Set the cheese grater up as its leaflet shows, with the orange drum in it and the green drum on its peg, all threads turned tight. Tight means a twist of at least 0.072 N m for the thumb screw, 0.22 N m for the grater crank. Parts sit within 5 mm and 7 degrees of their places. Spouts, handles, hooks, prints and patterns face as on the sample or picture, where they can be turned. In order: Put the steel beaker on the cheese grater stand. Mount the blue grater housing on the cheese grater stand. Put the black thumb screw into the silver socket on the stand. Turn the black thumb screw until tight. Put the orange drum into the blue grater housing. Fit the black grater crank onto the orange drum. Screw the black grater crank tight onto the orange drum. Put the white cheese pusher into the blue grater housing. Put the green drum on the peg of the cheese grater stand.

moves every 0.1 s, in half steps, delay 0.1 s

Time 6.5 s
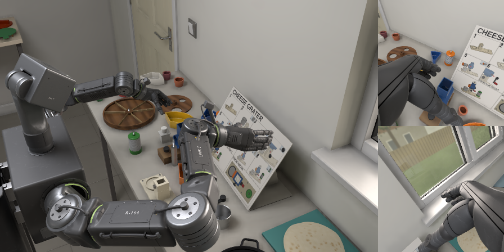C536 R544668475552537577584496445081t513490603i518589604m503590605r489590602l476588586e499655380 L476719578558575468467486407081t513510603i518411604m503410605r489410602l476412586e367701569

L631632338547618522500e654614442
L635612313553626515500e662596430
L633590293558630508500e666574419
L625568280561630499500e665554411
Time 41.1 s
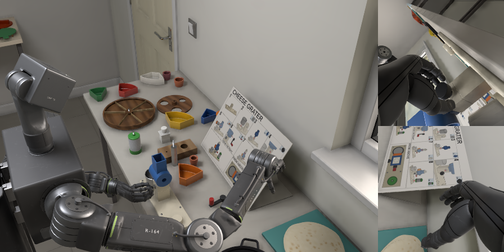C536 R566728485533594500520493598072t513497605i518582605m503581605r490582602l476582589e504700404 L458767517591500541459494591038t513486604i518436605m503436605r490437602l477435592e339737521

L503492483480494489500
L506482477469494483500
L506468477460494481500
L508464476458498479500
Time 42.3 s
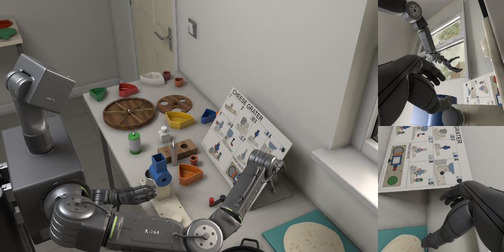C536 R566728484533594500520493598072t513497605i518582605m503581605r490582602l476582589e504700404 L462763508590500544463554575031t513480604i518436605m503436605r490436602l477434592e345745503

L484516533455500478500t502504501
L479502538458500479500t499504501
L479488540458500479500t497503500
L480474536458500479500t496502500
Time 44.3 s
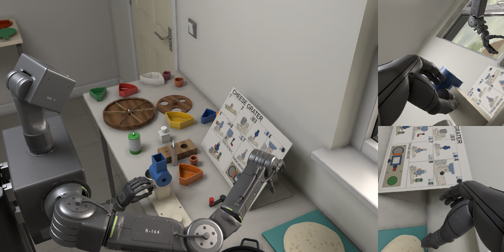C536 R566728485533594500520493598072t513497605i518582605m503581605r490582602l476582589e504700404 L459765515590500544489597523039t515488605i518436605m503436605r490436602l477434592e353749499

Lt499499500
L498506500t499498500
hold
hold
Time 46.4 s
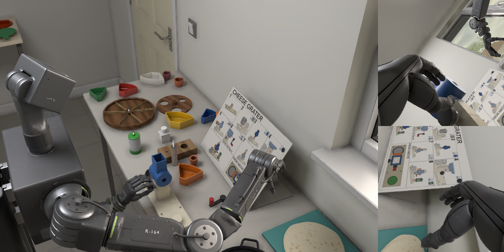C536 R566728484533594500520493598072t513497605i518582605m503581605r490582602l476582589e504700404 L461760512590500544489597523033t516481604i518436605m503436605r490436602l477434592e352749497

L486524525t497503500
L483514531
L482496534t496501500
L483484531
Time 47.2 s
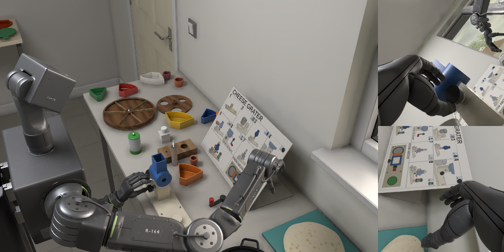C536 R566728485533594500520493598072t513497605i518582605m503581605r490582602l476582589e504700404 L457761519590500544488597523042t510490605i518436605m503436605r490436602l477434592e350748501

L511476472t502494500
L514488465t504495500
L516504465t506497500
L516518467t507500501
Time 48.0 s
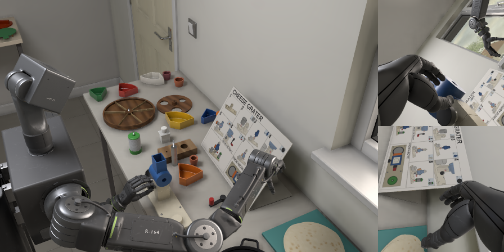C536 R566728484533594500520493598072t513497605i518582605m503581605r490582602l476582589e504700404 L461760512590500544488597523032t515480604i518436605m503436605r490436602l477434592e352749496

L485522527t498503500
L481510532t497501500
L482494534t496500500
L483480530t496499500
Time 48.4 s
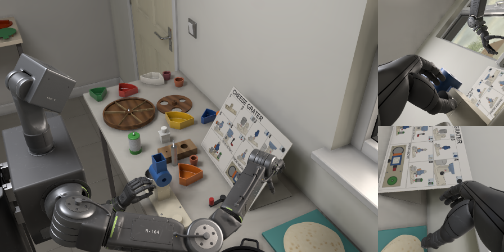C536 R566728485533594500520493598072t513497605i518582605m503581605r490582602l476582589e504700404 L459765515590500544489597523038t516487605i518436605m503436605r490436602l477434592e353749498

L487468521t495497499
L494462509t496495499
L501462494t498494499
L505464483t501493500
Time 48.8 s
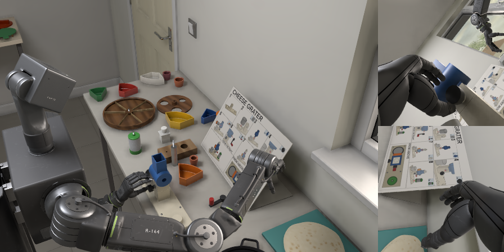C536 R566728485533594500520493598072t513497605i518582605m503581605r490582602l476582589e504700404 L457761519590500544488597523041t510489604i518436605m503436605r490436602l477434592e350748500

L505468485
L501476494t505495500
L494496511t505497500
L486518525t503501500e502500522
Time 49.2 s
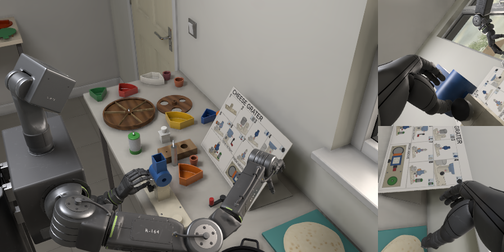C536 R566728485533594500520493598072t513497605i518582605m503581605r490582602l476582589e504700404 L458756517590500544488597523035t510483604i518436605m503436605r490436602l477434592e348747499

L486540523t501503500e510504521
L492552512e521508513
L504554489e530514497
L513548471
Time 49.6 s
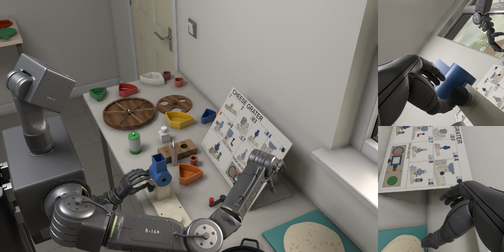C536 R566728485533594500520493598072t513497605i518582605m503581605r490582602l476582589e504700404 L457760520590500544489597523036t513484604i518436605m503436605r490436602l477434592e349747502

L513532471
L507518481
hold
L499502496
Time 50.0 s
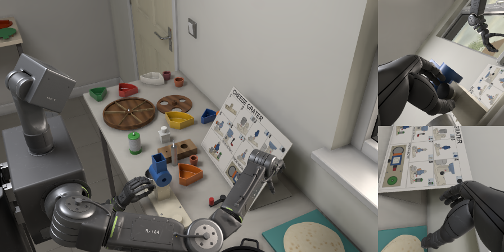C536 R566728485533594500520493598072t513497605i518582605m503581605r490582602l476582589e504700404 L459767517590500544489597523037t513485604i518436605m503436605r490436602l477434592e354749500

hold
hold
Lt500498500i500503500m500502500r500503500l500502500
Lt500495500i500505500m500505500r500505500l500504500
Li500505500r500505500
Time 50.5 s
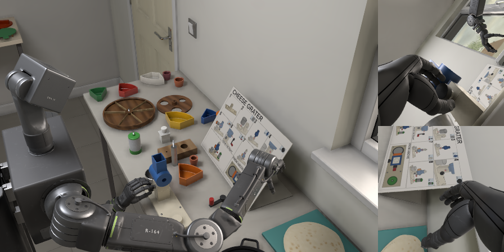C536 R566728485533594500520493598072t513497605i518582605m503581605r490582602l476582589e504700404 L459767516590500544488597523037t513485604i518436605m503436605r490436602l477434592e354749500

L496500501507500503500i500505500m500505500r500505500l500504500
L496500501540500519500t500497500i500505500m500505500r500505500l500504500
L498500500578500537500t500497500i500505500m500505500r500505500l500504500
L498502502607500552500t500497500i500505500m500500501r500506500l500505500
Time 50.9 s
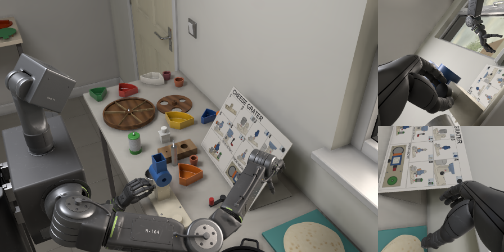C536 R566728485533594500520493598072t513497605i518582605m503581605r490582602l476582589e504700404 L459767516590500544486595528026t513480604i518443605m503442605r490443602l477439592e353749500

L496502503616500554500t500501500i500505500m500499500r500506500l500505500
L496502503589500543500t499496499i500503499m500502499l500507500
L496500503555500525500t500486496i499507497m500506498
Lt501476492i499512495m500508497
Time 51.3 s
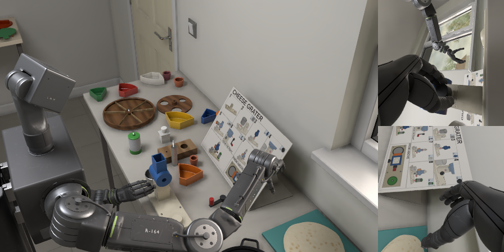C536 R566728485533594500520493598072t513497605i518582605m503581605r490582602l476582589e504700404 L459767516590500544465560572024t514480604i518445606m503442605r490449602l477445592e346744509

Lt501475491i499514495
Lt500480493i500513496
Lt499485495i500511497m501506498
L498498498504500501500
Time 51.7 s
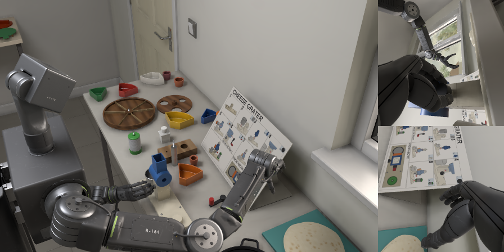C536 R566728485533594500520493598072t513497605i518582605m503581605r490582602l476582589e504700404 L459768517590500544462550578019t515476604i518446605m503444605r490450602l477448592e344743510

L498498498524500512500
L496498499551500525500t498484495i499510497
L496498501572500536500
L496498501578500537500
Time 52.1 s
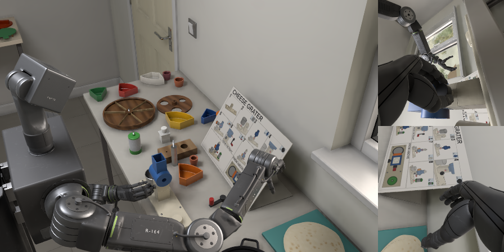C536 R566728485533594500520493598072t513497605i518582605m503581605r490582602l476582589e504700404 L459767517590500544460539583020t515477604i518446605m503444605r490450602l477448592e343742512

L496498501560500528500t498481494i499511496m500506498
Lt497484495i499510497
L498498498516500507500t497481494i499511496
L498498498t497479493i500513496m501507498
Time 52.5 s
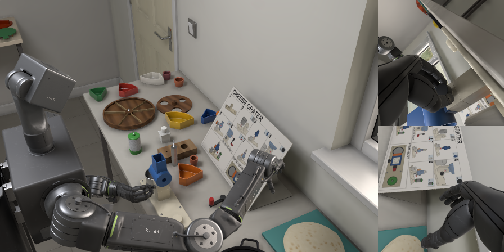C536 R566728485533594500520493598072t513497605i518582605m503581605r490582602l476582589e504700404 L459768517590500544456503590020t516477604i517446605m503444605r490450602l477448592e340739517

Lt497477492i500515495m501508498
hold
L498498498504500501500t496477492m501508497
L498498498524500512500
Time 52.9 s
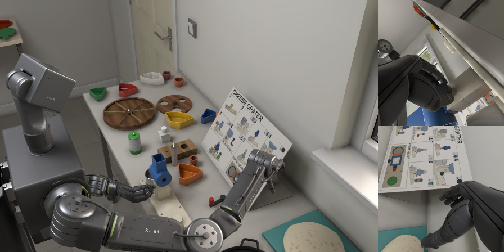C536 R566728485533594500520493598072t513497605i518582605m503581605r490582602l476582589e504700404 L458768517590500544456500590019t516476604i518446605m503444606r490450602l477448592e340738518

L498498498547500522500
L498498498565500531500
L498496498571500534500t494478491i499513495
L498496498556500527500
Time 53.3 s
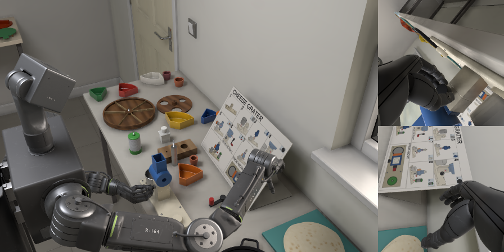C536 R566728485533594500520493598072t513497605i518582605m503581605r490582602l476582589e504700404 L458768517590500544458475587017t518475604i518448605m503445605r490450602l477448592e339736522

L498494498
Lt491480492i499511496m501509497
hold
Lt489481492
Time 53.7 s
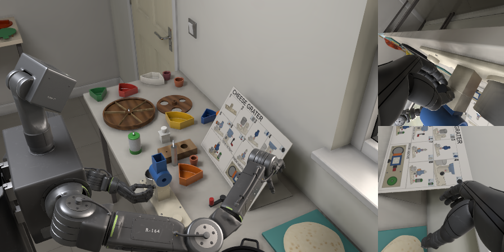C536 R566728485533594500520493598072t513497605i518582605m503581605r490582602l476582589e504700404 L458768517590500544461455580015t519474604i518448605m503444605r490450602l477448592e340734529

hold
R495498497 Lt495486495i499509497m501507497
R482498491 Lt497495499i500503499m500502499
R467498484 Lt500501500i500499500m500499500r500499500l500499500
R445498477 Lt499501500i500499500r500498500l500498500
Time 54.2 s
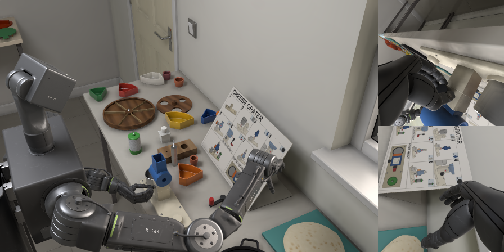C536 R565728485533594500520493598072t513497605i518582605m503581605r490582602l476582589e504700403 L458768517590500544461455580016t520474604i518447605m503444605r490450602l477448592e341733530

R430500472 Lt498502500i500499500m500498500r500497500l500497500
R421500470 Lt498502500i500498500m500497500r500497500l500497500
R421500470 L495498497t497506500i500494500m500494500r500493500l500493500
R432498474 L480498491t494513500i499488500m500490500r500485500l500486500
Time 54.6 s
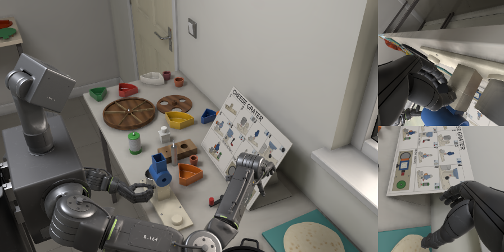C536 R556728481534594500520493598072t513497605i518582605m503581605r490582602l476582589e503702395 L458767517590500544461455580021t521477604i519445605m503442605r490448602l477446592e341733530

R445498479498498502500 L461496487496498501500t492514500i499489500m501493500l500488500
R465500486 L450488495484492503500t494508501i499493500l500491499
L449478509474486505500t497501501i500499500m501500500r500498500l501498499
L451470521465480506500t499503500i500496500m500495500r500495500l500494500
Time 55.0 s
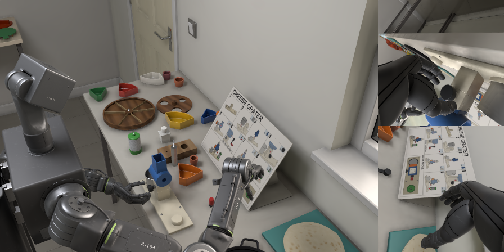C536 R547728478533594500519493598072t513497605i518582605m503581605r490582602l476582589e501704388 L454767516590501545460456581044t513490604i518433605m503433605r490433602l476433592e337731527

R496498499500500500500 L454466529461476509500t500509500i500490500m500490500r500490500l500490499
L455462533457476510500t500515500i500485500m500485500r500484500l500487497
L455462534457474508500i500488500m500488500l500491497
L455462534457474508500l500494498
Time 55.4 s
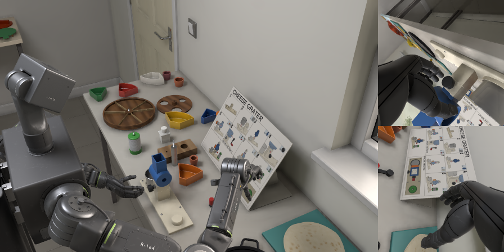C536 R546728478533594500519493598072t513497605i518582605m503581605r490582602l476582589e501704388 L447762520584515553453471583060t513497605i518424606m503424606r490424603l476423591e329725526

L456464536457474508500l500498499
L457466540457476508500l500499500
L459472544457476508500
L466476549457474508500
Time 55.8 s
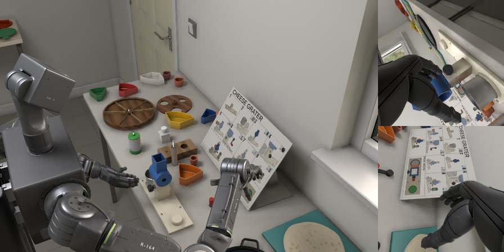C536 R546728477533594500519493598072t513497605i518582605m503581605r490582602l476582589e501704388 L439757526575532558443488581074t513504605i518417605m503418606r490417603l477419589e323717527

L473480552457474508500
L487480551457474510500
L501478551457474510500
L519474549457474510500
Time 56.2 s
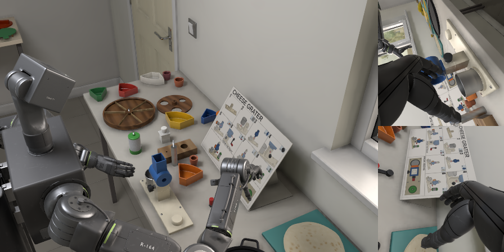C536 R546728478533594500519493598072t513497605i518582605m503581605r490582602l476582589e501704388 L435755534565550557432504573075t513504605i518417605m503418605r490417603l476417588e321709530

L529470550457474508500e531498549
L538468550457474508500
L539468550457476508500
L541468549457476510500
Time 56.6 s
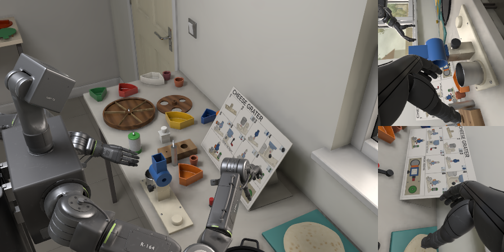C536 R546728478533594500519493598072t513497605i518582605m503581605r490582602l476582589e501704388 L438751542555566552422517561075t513504605i518417605m503418605r490417603l476417588e325707538

L541468547457476510500
L541468549457474510500
L541468549459474507500
L539470546461476507500
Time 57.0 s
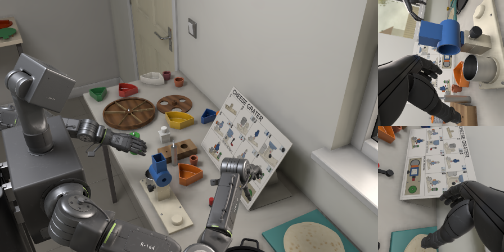C536 R546728478533594500519493598072t513497605i518582605m503581605r490582602l476582589e501704388 L445747550545580541414525545075t513504605i518417605m503418606r490417603l476417588e332705548

L534472541465478506500
L526476534470482505500
L521482525478488504500
L513488516486492502500
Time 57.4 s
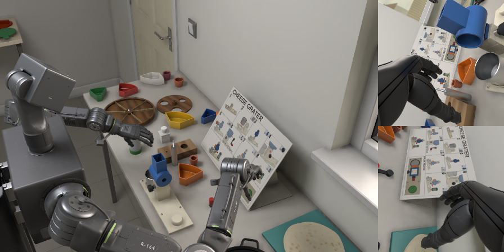C536 R546728478533594500519493598072t513497605i518582605m503581605r490582602l476582589e501704388 L450743556537588528409529528075t513504605i518417605m503418605r490417603l476417588e339702556

hold
hold
hold
hold
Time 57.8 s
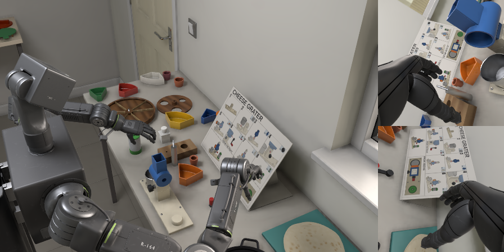C536 R546728478533594500519493598072t513497605i518582605m503581605r490582602l476582589e501704388 L452742559535591524407530523075t513504605i518417605m503418605r490417603l476417588e341700558

B500504500
B501514500
B502529500
B503542500
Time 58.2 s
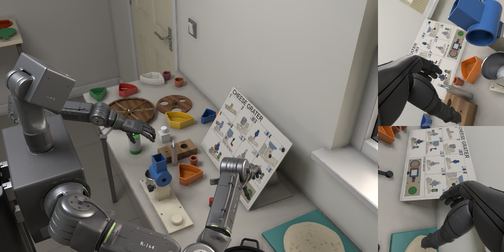C536 R545728479533594501519493598072t513497605i518582605m503581605r490582602l476582589e500704390 L451741561535590525407529523075t513504605i518417605m503418605r490417603l476417588e340700560

B504550500
B504552500
B504548500
B503539500
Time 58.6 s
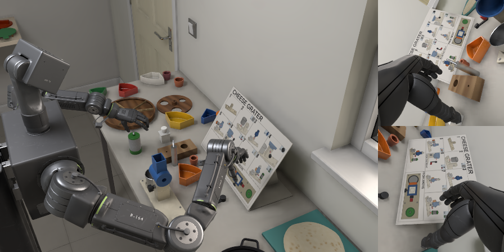C536 R536727502533594500519494598072t513497605i518582605m503581605r490582602l476582589e493704408 L442742583535591524407530523075t513504605i518417605m503418605r490417603l476417588e333700578

B502526500
B501512500
B502509500
B505519499
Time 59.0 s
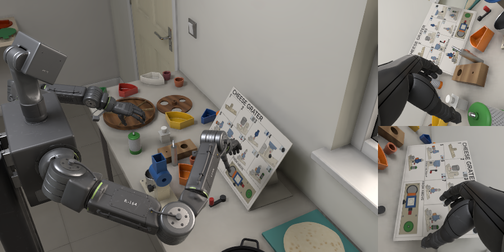C536 R533727510533594500519494598072t513497605i518582605m503581605r490582602l476582589e488704419 L439742591535591524407530523075t513504605i518417605m503418605r490417603l476417588e329700590

B508534499
B510545500
B511551500
B511551500
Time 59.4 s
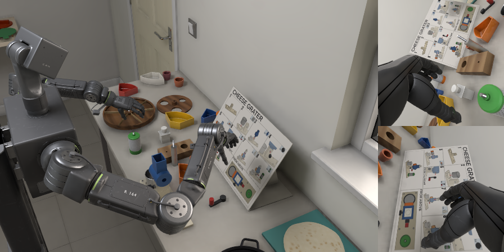C536 R530728524533594500519493598072t513497605i518582605m503581605r490582602l476582589e485704432 L436742605535590524407530523075t513504605i518417605m503418605r490417603l476417588e326700602

L497496492 B510545499
B508534500
B505519500
B502509500
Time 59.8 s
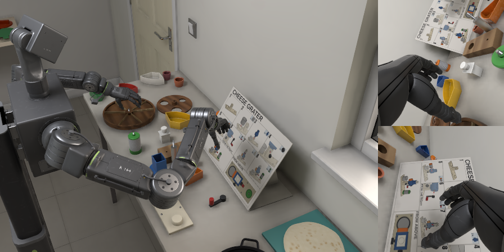C536 R525727543533594500519494598072t513497605i518582605m503581605r490582602l476582589e480704450 L431742624535591524407530523075t513504605i518417605m503418605r490417603l476417588e321700621

B504512500
B509525500
B515539500
B518548499
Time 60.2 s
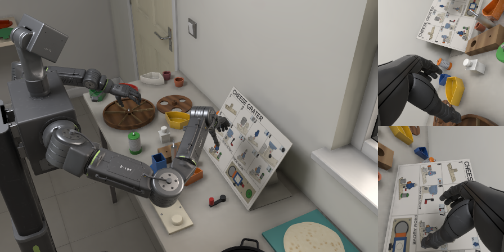C536 R525727547533594501519492598072t513497605i518582605m503581605r490582602l476582589e480704458 L431741628535590525407529524075t513504605i518417605m503418605r490417603l476417588e320700628

B519552500
B517550500
B515542500
B511529499
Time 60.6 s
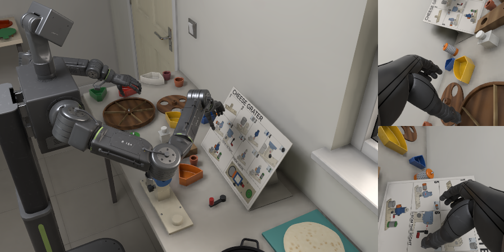C536 R522728574533594499519494598072t513497605i518582605m503581605r490582602l476582589e477704480 L428743655535591524407530523075t513504605i518417605m503418605r490417603l476417588e318700651

B505514500
B503508500
B508515500
B515529499
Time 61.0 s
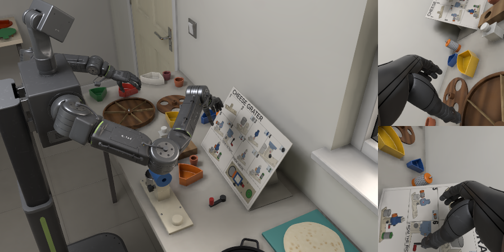C536 R522727578533594500519493598072t513497605i518582605m503581605r490582602l476582589e476704488 L428741660535590524407530524075t513504605i518417605m503418605r490417603l476417588e317701660

B521541500
B524549500
B525551500
B524548499
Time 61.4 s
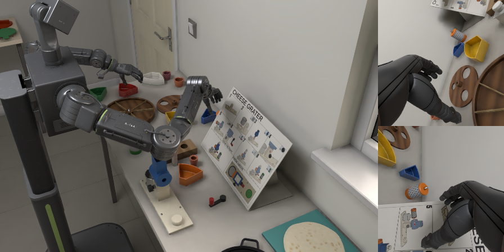C536 R522728600533594500519494598072t513497605i518582605m503581605r490582602l476582589e477704507 L429742681535591524407530523075t513504605i518417605m503418605r490417603l476417588e318700677

B520539499
B514527500
B506512500
hold
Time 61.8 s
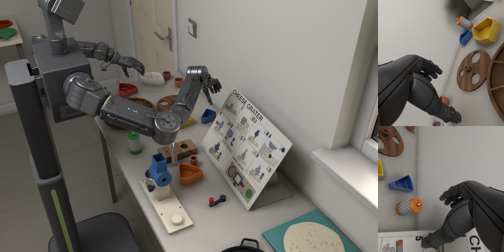C536 R523728617533594499520494598072t513497605i518582605m503581605r490582602l476582589e477704525 L429742698535591524407530523075t513504605i518417605m503418605r490417603l476417588e318701696

hold
hold
hold
hold
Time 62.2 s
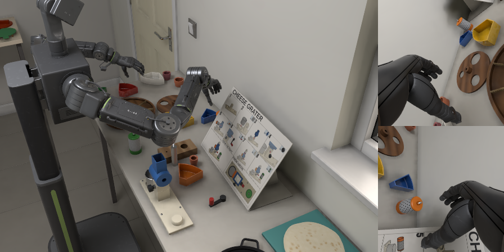C536 R522727614533594500520493598072t513497605i518582605m503581605r490582602l476582589e477704525 L429742696535590524407530524075t513504605i518417605m503418605r490417603l476417588e318701697

hold
hold
hold
hold
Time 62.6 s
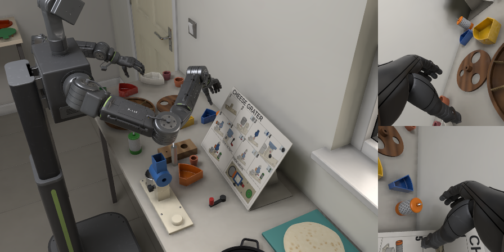C536 R522728616533594500520494598072t513497605i518582605m503581605r490582602l476582589e477704526 L429742697535591524407530524075t513504605i518417605m503418605r490417603l476417588e318700697

hold
hold
R506512511500504502500
R512528522503508504500
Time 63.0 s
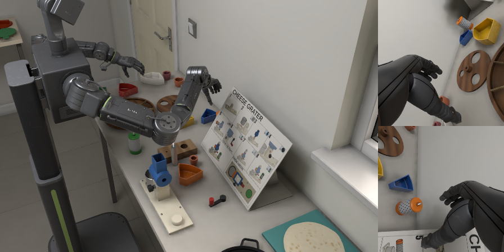C536 R523728616533594500520493598072t513497605i518582605m503581605r490582602l476582589e477704526 L429742697535591524407530524075t513504605i518417605m503418605r490417603l476417588e318700697

R521548539503514508500
R528564554504518509500
R536576565504522511500
R539584572504526511500
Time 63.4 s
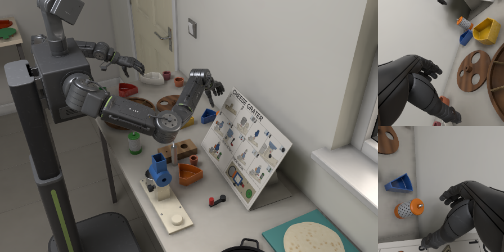C536 R526735622529596499527493596072t513497605i518582605m503581605r490582602l476582589e477706532 L429742697535590524407530524075t513504605i518417605m503418605r490417603l476417588e318700697

R539582570504526511500
R534576563504524509500
R528562552505518507500
R519548539505514505500
